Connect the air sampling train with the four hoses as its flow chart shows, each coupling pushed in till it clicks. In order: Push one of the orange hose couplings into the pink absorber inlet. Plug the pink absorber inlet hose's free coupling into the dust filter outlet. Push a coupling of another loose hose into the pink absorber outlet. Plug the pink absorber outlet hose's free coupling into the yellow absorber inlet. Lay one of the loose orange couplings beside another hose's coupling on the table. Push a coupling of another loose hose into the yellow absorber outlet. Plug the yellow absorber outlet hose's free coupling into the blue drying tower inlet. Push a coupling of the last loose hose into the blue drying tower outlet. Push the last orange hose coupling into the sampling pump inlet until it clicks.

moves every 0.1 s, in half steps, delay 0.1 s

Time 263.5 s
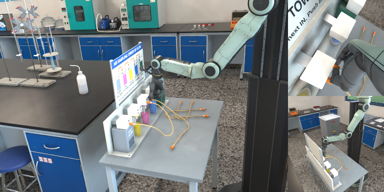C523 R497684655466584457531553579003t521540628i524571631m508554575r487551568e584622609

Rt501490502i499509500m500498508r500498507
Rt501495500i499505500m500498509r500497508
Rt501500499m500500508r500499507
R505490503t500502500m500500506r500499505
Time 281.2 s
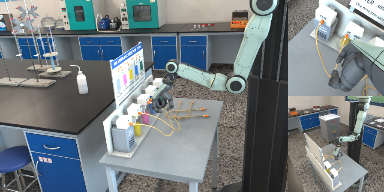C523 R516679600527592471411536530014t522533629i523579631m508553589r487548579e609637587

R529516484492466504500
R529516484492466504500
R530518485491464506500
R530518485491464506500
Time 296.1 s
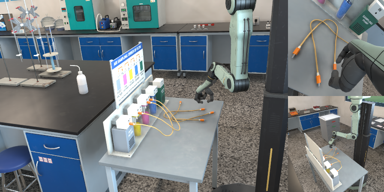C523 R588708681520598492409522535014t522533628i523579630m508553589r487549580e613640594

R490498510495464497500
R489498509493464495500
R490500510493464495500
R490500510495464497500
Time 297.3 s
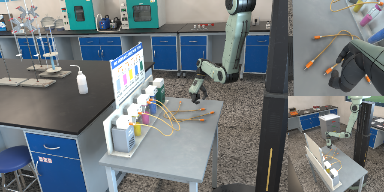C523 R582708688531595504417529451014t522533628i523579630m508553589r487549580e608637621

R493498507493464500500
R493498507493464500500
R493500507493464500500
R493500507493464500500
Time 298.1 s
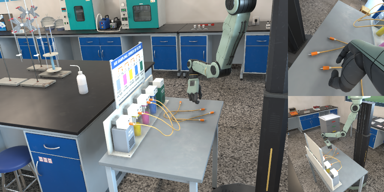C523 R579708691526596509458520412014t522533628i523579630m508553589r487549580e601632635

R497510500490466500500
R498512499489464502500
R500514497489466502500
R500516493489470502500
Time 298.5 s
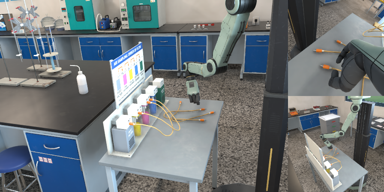C523 R578711691523597508483512402014t522533628i523579630m508553589r487549580e597629640

R503518490489476502500
R504522491491486499500
R503526492494494498500
R502516497
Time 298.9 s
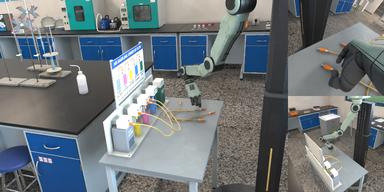C523 R579716689522598503498504400014t522533628i523579630m508553589r487549580e593627644

R500504500
hold
hold
R519514494500498500500
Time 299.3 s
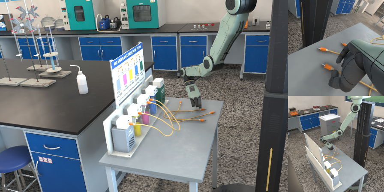C523 R579717688522598503499503400014t522533628i523579630m508553589r487549580e593626646

R536528491
R525532493
R507526497t500501500i500498500
R500516500501498498500
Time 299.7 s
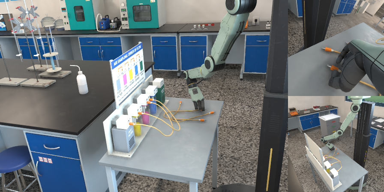C523 R584723687522598503500503400013t522533628i523579630m508553589r487549580e594626646

R500510500t501505498i501495498m500500498r500500497
Rt500501500i500499500m499500500r500499500
Rt500503499i500497499m500500499r500500499
Rt500499501i500500501m500500501r500500501
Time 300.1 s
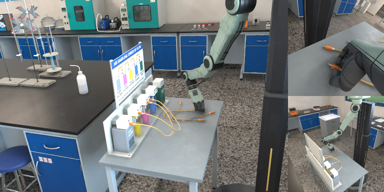C523 R584725687522597504501503400009t522536628i524576630m508552589r487548579e594625647

Rt500502501i500497501
Rt500503501i500496501r500500501
Ri501495500
Rt500503500i501495500
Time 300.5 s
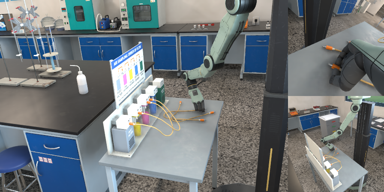C523 R584725687522597504501504400005t522539629i524572631m508552589r487548579e594625647

Rt500503500i501495500
Rt500499499i500499499
Rt501508496i501492495m500500498r500500498
Rt502517491i503484490m500500496r500500496
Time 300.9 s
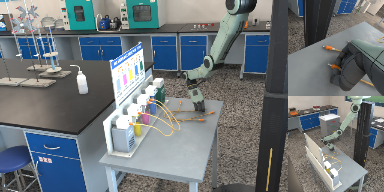C523 R584725687522597504501504400002t522539628i525569630m508552589r487548580e594625647

Rt503522488i504480487
Rm500500496r500500496
R500500500t502522488i504478487m500500496r500500497
Rt502521489i504480488m500500496r500500497
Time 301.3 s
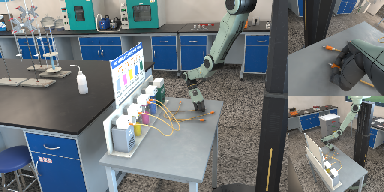C523 R584725687522597504501504400000t523542628i525568630m508553584r487548574e594625647

Rt501517491i503483490m500500496r500501497
Rt501512494i503487493m500500496r500501497
Rm500500497r500501497
Rm500501497r500501497
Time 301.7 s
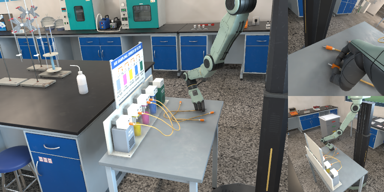C523 R584725687522597504501504400000t523542628i527568631m508553579r487549571e594625647

hold
hold
Ri499488492m500501499r500502499
hold
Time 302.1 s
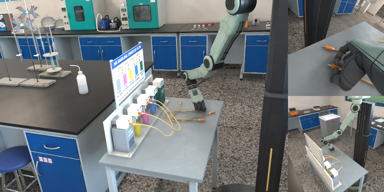C523 R584725687522597504500504400000t523541629i528567631m508554576r487550568e594625647

R500494500t501514493i499487492
R500480500t502514493
R496468502502502501500
R490462507506506502500t502515492i501485490
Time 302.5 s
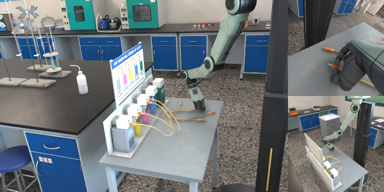C523 R584722687522597504500504400000t523542629i526568631m508555576r487552567e594626646

R479462509509514504500t503517491i502483489
R464468506511524508500t503519489i502481487
R453472504510532510500t503522488i502480486
R449468506509534511500t503523487i504479485
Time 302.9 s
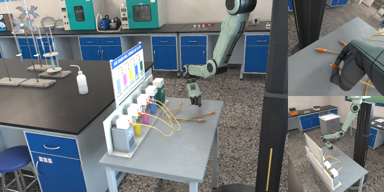C523 R578714689519598508486511402000t523542628i525568631m508555576r487552567e597630640

R448462507509536511500
R448458507506536512500t503522487
R449452506504536512500
R449448503501536513500
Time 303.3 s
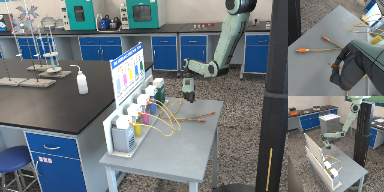C523 R566705690513599510459514410000t523542628i525568631m508555576r487552567e598631636

R449442503501536513500
R450436504500536514500
R450430501497536515500
R452426498495536514500
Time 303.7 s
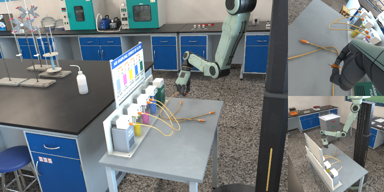C523 R555692691506600507435510425000t523542628i525568631m508555576r487552567e599633634

R454420499494536513500
R456412500492534514500
R458406500491534516500
R461402497490534515500
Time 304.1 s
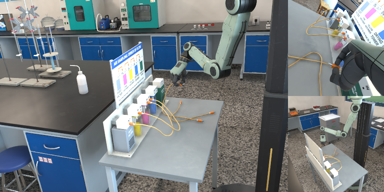C523 R544673690498600502417499444000t523542628i525568631m508555576r487552567e599633632

R463400496488534514500
R467398498488534514500
R472398502487532515500
R477400508487532515500
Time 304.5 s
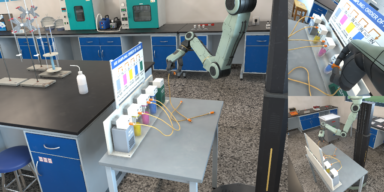C523 R536650689488599496406487468000t523542628i525568631m508555576r487552567e599633633

R482404512485534514500
R484404513485534514500
R486404512487532515500
R489404512487532515500
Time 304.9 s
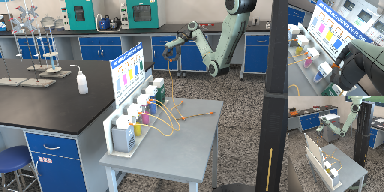C523 R532629691476596490403475495000t523542628i525568631m508555576r487552567e599631637

R490404510486532517500
R493406510486530517500
R499408509486530517500
R503410507484530518500
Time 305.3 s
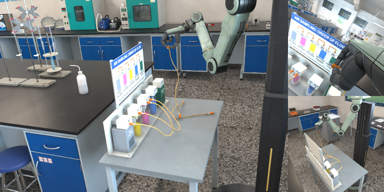C523 R529607693462592487409465521000t523542628i525568631m508555576r487552567e598629642

R508414503482528519500
R517420497482526519500
R534434490482524519500
R561448480480520518500
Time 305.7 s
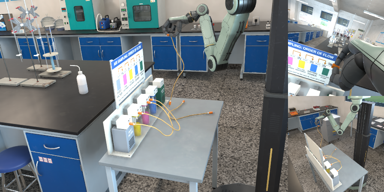C523 R532588693447583485421458545000t523542628i525568631m508555576r487552567e599627647

R579466472480514515500
R584488469482508512500
R578502467484504508500
R564508469487502505500
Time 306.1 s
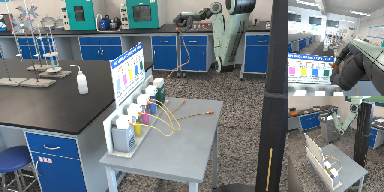C523 R548582687436574480432457559000t523542628i525568631m508555576r487552567e609629644

R549508476489502505500
R536508481493500503500
R525506486496498499500
hold
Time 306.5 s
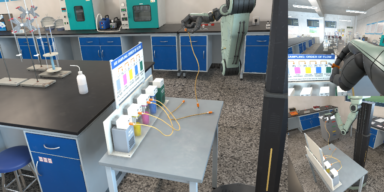C523 R558583682433570476434459563000t523542628i525568631m508555576r487552567e615632637

hold
hold
R500500500
hold
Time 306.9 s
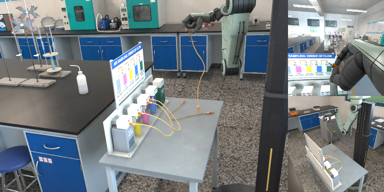C523 R559583681434571475433460563000t523542628i525568631m508555576r487552567e616632637

hold
hold
hold
hold
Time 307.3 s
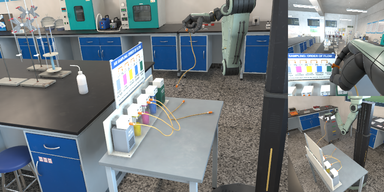C523 R559583681434571475433460563000t523542628i525568631m508555576r487552567e616632637

hold
R500500500
hold
hold
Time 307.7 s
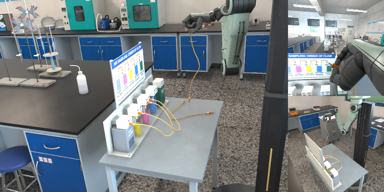C523 R559583681434571475433460563000t523542628i525568631m508555576r487552567e616632637

hold
Rt503521488i505478484
hold
hold
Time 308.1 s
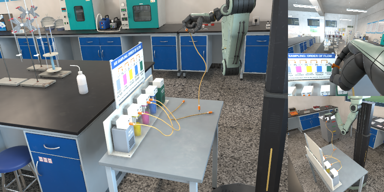C523 R559583681434571475433460563000t523542628i524568631m508555576r487552567e616632637

R498514499497504498500
R497530498492506494500
R495542494489508492500
R495550494486512488500
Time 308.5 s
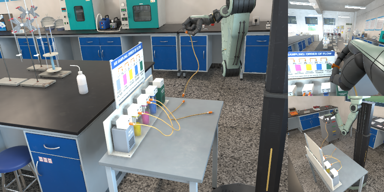C523 R559588681435571474434464567000t523542628i524568631m508555576r487552567e615633635

R494562491483514486500
R493572490480516483500
R494580488478518479500
R493584485476520478500
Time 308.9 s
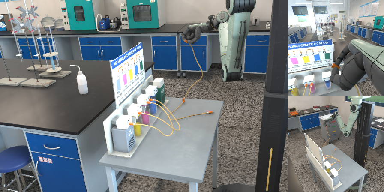C523 R557603679440575471439482578000t523542628i524568631m508555576r487552567e613637625

R496584482479520478500
R498584479479520478500
R500582476480520476500
R500580473480522476500
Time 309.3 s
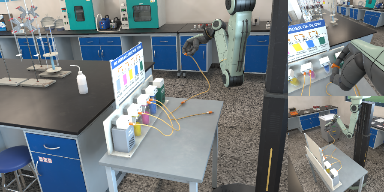C523 R557622674448578465451506587000t523542628i524568631m508555576r487552567e612639611

R499578470480522476500
R499578467481522474500
R495578465483522476500
R489576460483520476500
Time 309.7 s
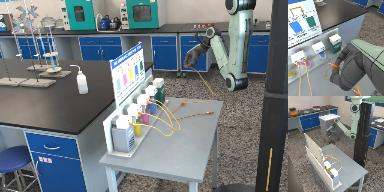C523 R557640667457581461470528591000t523542628i524568631m508555576r487552567e613640599

R471566458486518478500
R457554457489516480500
R450546457490514483500
R445538456492514487500
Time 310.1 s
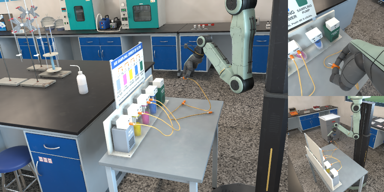C523 R550655657465584458488541590000t523542628i524568631m508555576r487552567e617640591

R441532456495514489500
R439532454497512490500
R439530454497512490500t502521489
R439528452499512492500
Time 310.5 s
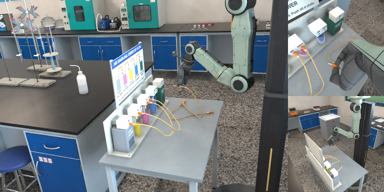C523 R538663647469585458501544590000t523542628i524568631m508555576r487552567e619640593

R437530448500512493500
R435530446500512493500
R431532441502514494500
R429534437505516493500
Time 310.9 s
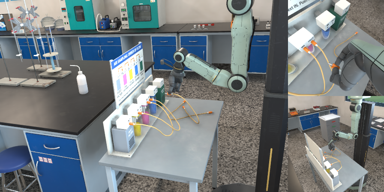C523 R523670635470588462513543589000t523542629i524568631m508555576r487552567e615640598

R425534437505516493500
R420534436506516495500
R423534443507516497500
R426532455507514497500
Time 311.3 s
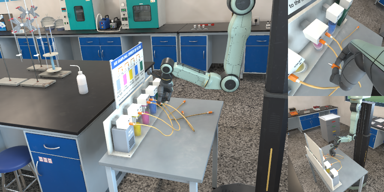C523 R506678621470591471527537589000t523542629i524568631m508555576r487552567e603639600

R434526475504510498500
R443520494501504498500
R455514508
R466508513
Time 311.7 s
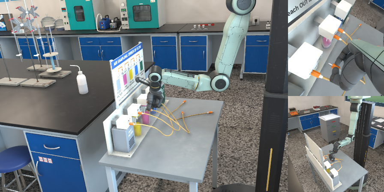C523 R492684617470592476533534588000t523542629i524568631m508555576r487552567e589637599

R480502508
R493500503
hold
hold
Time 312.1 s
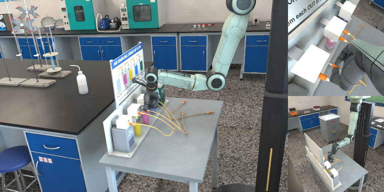C523 R488684618470592475533534588000t523542629i524568631m508555576r487552567e584636600

hold
R495500504502494501500
R491500506502490504500
R489500505500494503500
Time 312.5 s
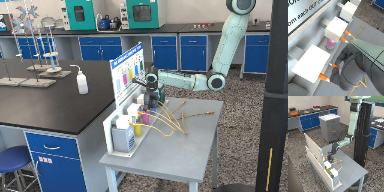C523 R488684619470592475530534589000t523542629i524568631m508555576r487552567e584636600

R490500503
R490498503
R489498505
hold
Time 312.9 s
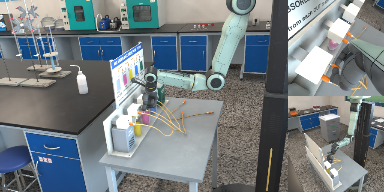C523 R486684620470592475528534590000t523542629i524568631m508555576r487552567e583636600

hold
R494500501
hold
hold
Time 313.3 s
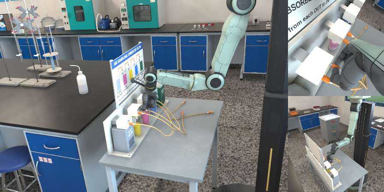C523 R486684620470592475528534590000t523542629i524568631m508555576r487552567e583635600

R490498500
R486498500498502499500
R479498502494502501500
R478500504489500505500t501521489i505477483
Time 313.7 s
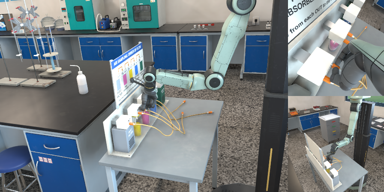C523 R485684620470592474529535589000t523542628i524568631m508555576r487552567e582635600

R475498504484498508500
R475498504481498509500
R475498504481498509500t505521487i505478485
R480500501483498507500
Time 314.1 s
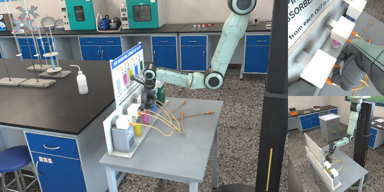C523 R483684620466586463527547584000t521542628i525568631m508555576r487552567e581635602

R490498500
R498500499
R501500498
R504500498
